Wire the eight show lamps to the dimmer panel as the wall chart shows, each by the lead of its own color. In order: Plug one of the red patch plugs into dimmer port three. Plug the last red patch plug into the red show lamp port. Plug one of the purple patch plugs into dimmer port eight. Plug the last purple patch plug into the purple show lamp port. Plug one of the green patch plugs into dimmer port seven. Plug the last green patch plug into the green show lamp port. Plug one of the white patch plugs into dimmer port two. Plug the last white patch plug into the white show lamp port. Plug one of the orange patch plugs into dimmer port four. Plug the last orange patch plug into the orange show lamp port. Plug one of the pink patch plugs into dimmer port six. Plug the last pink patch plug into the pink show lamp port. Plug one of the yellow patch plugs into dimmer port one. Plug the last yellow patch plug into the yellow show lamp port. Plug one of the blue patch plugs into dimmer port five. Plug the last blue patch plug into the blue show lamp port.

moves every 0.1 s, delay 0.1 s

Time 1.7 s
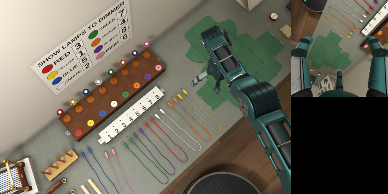C573 R564775354500600500428500570148t500416653i573542653m427542653e574696307

hold
Rt500506500i495497500m505497500
Rt500512500i490494500m510494500
Rt500511500i490494500m510494500
Rt500509500i491495500m509495500
Rt500506500i491495500m509495500
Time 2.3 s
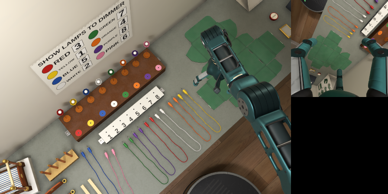C573 R564775354500600500428500570128t500427653i563536653m437536653e574696307

Rt500505500i491495500m509495500
Rt500505500i491495500m509495500
Rt500507500i491495500m509495500
Rt500508500i491495500m509495500
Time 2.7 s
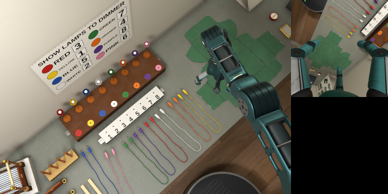C573 R564775354500600500428500570108t500435653i552530653m448530653e574696307

Rt500508500i490494500m510494500
Rt500508500i490494500m510494500
Rt500508500i490494500m510494500
Rt500508500i490494500m510494500
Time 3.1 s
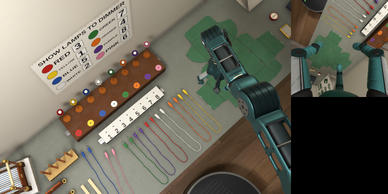C573 R564775354500600500428500570083t500445653i541524653m459524653e574696307

Rt500508500i489494500m511494500
Rt500511500i489494500m511494500
Rt500512500i489493500m511493500
Rt500513500i489493500m511493500
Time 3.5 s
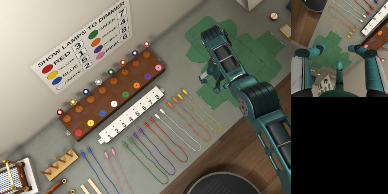C573 R564775354500600500428500570057t500456653i529516653m471516653e574696307

Rt500513499i489494499m511494499
Rt500513499i494497499m506497499
Rt500513500i495497500m505497500
Rt500509500i499500500m501500500
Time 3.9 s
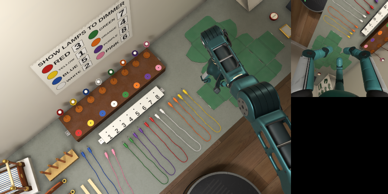C573 R564775354500600500428500570029t500473652i518510652m482510652e574696307

Rt500507497i487493494m513493494
Rt500502500i499499500m501499500
Rt500504499i495497498m505497498
Rt500513495i488493493m512493493
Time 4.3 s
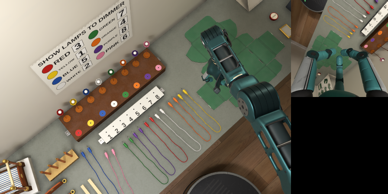C573 R564775354500600500428500570015t500480651i512507651m488507651e574696307

Rt500499500i502501501m498501501
Rt500497502i507504503m493504503
hold
hold
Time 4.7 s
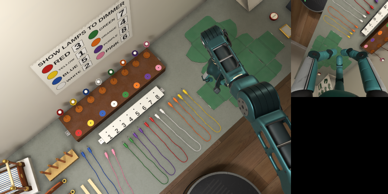C573 R564775354500600500428500570015t500482651i513507651m487507651e574696307

B501500501
B507500510
B519500527
R497501501 B531501545
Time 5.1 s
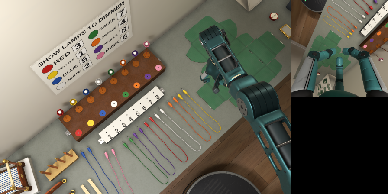C573 R561774354500600501427500568020t500481652i516509652m484509652e572696308

B541502559
R492503502 B547503567
B550503569
B548503566
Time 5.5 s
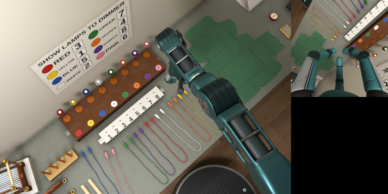C573 R524775353500600500416500555020t500481652i516509652m484509652e547696309

B542502558
B532502545
B520501528
R504499500
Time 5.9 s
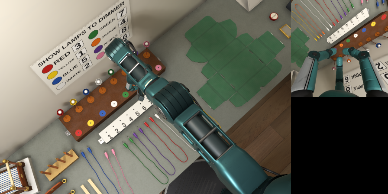C573 R490775347501600500409500541020t500481652i516509652m484509652e518696307

R506499501
hold
R503498500
hold
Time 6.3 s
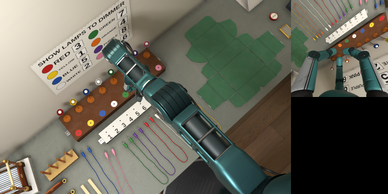C573 R491774347500600500409500541020t500481652i516509652m484509652e515696307

hold
hold
hold
hold
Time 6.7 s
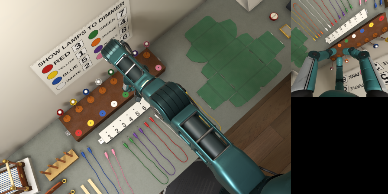C573 R490775347500600500409500541020t500481652i516509652m484509652e515696307

hold
R500502500
R499507500e500507500
R499514500e500512500
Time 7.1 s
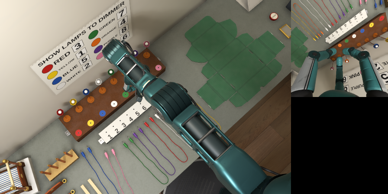C573 R490775347500600500409500541020t500481652i516509652m484509652e515696307

R499520500e500519500
R500525500e500528499
R501527500e501532499
R500524500e501528499
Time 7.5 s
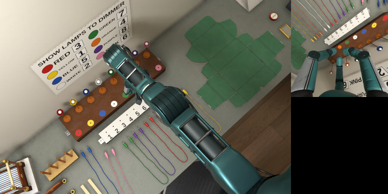C573 R490784347500600500409500541020t500481652i516509652m484509652e515704306

R500522500e500523500
R499521500e500521500
R500522500e500521500
R500522500e500522500
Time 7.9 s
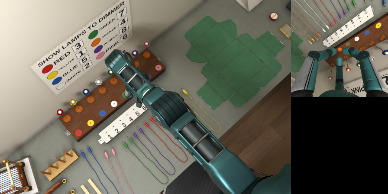C573 R490794347500600500409500541020t500481652i516509652m484509652e515715306

R500521500e500521500
R500522500e500523500
R500522500e500522500
R500522500e500521500
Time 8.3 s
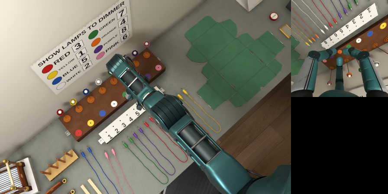C573 R490803347500600500409500541020t500481652i516509652m484509652e515724306

R500522500e500522500
R500521500e500521500
R500518500e499514501
R500511500e499506501
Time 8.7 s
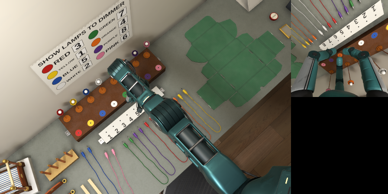C573 R490812347500600500409500541020t500481652i516509652m484509652e515733306

Re499502501
hold
hold
hold
hold
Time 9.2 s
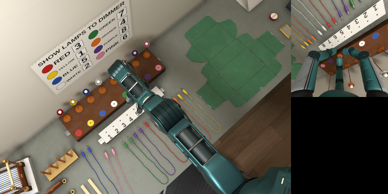C573 R490813347500600500409500541020t500481652i516509652m484509652e515735307

R491498511504502505500
R481494524510505511500
R471486538515508518500
R465478546518511522500
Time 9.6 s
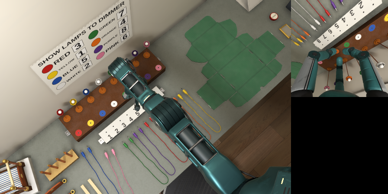C573 R485812353490599509411487544020t500481652i516509652m484509652e516735307

R472479538515509519500
R486488520508505510500
hold
hold
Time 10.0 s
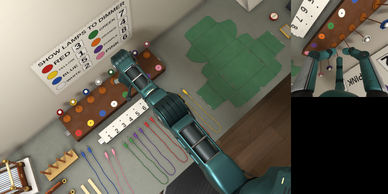C573 R475805366472592527421462549020t500481652i516509652m484509652e517728309

hold
hold
R500503500
R500507501500501501500
R500512502500502501500
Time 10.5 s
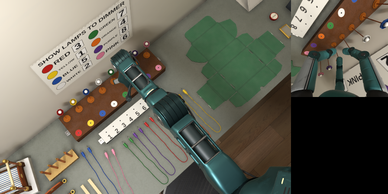C573 R475805366472592527421462549020t500481652i516509652m484509652e517729309

R500515502500503501500e504532497
R502519501500504502500e504538497
R503521500501505502500e507540496
R505523498501505502500
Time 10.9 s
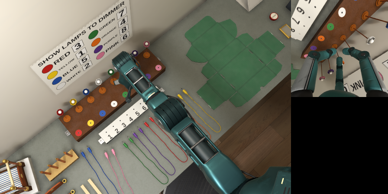C573 R475811367472592528424460552020t500481652i516509652m484509652e519740308

R507523495500504502500
R508520493500504503500
R509519492500504503500
R510516491501503502500
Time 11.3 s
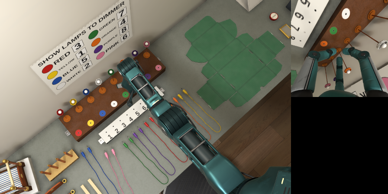C573 R478820365471591531429458556020t500481652i516509652m484509652e523757305

R509513491500502501500
R507509492500502501500
R503505495
R501503498
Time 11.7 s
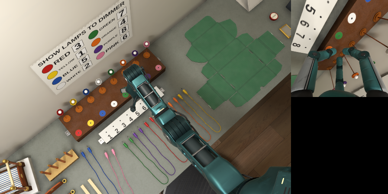C573 R482826362470590532432456559020t500481652i516509652m484509652e527768301

hold
hold
hold
R501503500501503504500
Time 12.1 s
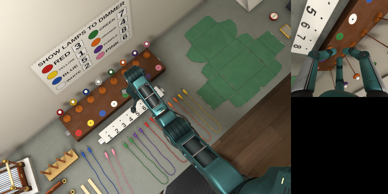C573 R482827361470590532433456559020t500481652i516509652m484509652e527769300

R502507499503507509500
R509517491503512514500
R516522481501517518500
R522521471499521520500
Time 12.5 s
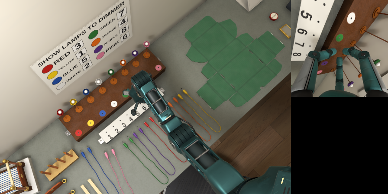C573 R484831359462584539447446565020t500481652i516509652m484509652e532778296

R524512466498522521500
R524502461497522522500
R524493458495522523500
R522483457493523523500
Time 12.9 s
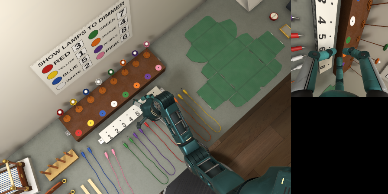C573 R493834345452572550488438578020t500481652i516509652m484509652e549799278

R520477458491523523500
R518484460490521522500
R519497462490519520500
R520515463492513514500
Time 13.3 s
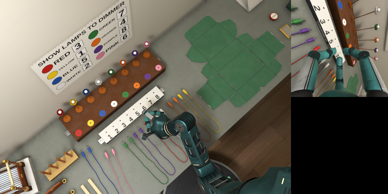C573 R502827328448564557531452582020t500481652i516509652m484509652e563808258

R521528464495506507500
R517533472497502502500
R511530481498500500500
R505522491
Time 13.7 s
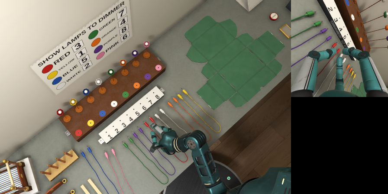C573 R509838315448563558543461581020t500481652i516509652m484509652e572810238

R502514497499500499500
R501507499
hold
hold
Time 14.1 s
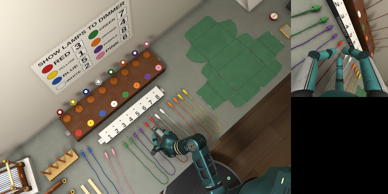C573 R510843313448564557542462582020t500481652i516509652m484509652e574809235

hold
hold
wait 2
R494503507
R488506514
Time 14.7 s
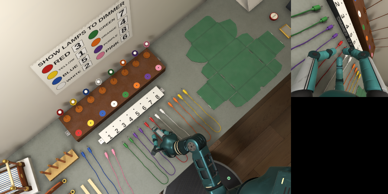C573 R510843313448564557542462582020t500481652i516509652m484509652e574809235

R484508518500499500500
R484508518
R485508518
R486508516
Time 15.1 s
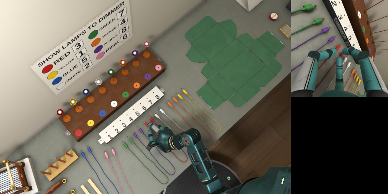C573 R504846320448564556542462582020t500481652i516509652m484509652e570810242

R489509512
R493511507
R497510503
R499508501
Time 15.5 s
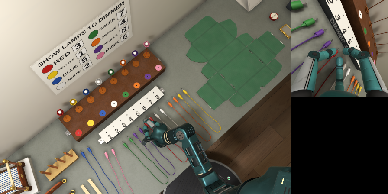C573 R500850325448564556542462582020t500481652i516509652m484509652e568809248

R500505500
R501504500
hold
R500501500
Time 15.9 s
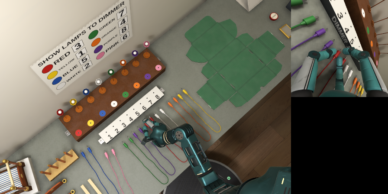C573 R500852325448564556542462582020t500481652i516509652m484509652e567809248

hold
hold
hold
hold
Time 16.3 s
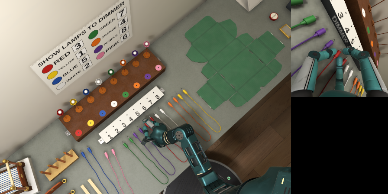C573 R500853325448564556542462582020t500482652i516509652m484509652e567809248

R500501500
Rt500502500i498499500m502499500
Rt500504500i496498500m504498500
hold
Rt500504500i496498500m504498500
